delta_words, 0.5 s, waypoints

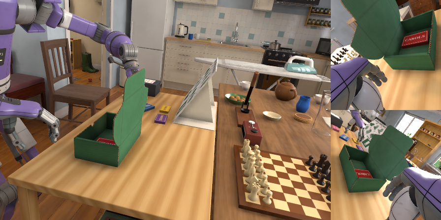R -285 316 520, 22 96 14, 81 -27 52, 52, tips 15 13 125, 21 80 125, 4 80 125, -13 81 122. L -107 356 982, 1 100 -1, -51 1 86, 78, tips 15 -1 125, 21 -93 126, 4 -93 125, -13 -94 121. Base. Camera 1230, 4 36 93, 99 -11 0

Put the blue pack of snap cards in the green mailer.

R right 0t500500500i500500500m500499500r500500500 L right 47 down 29 away 142 ccw 22 close 1t500500500i500500500m500500500r500500500 B500500500
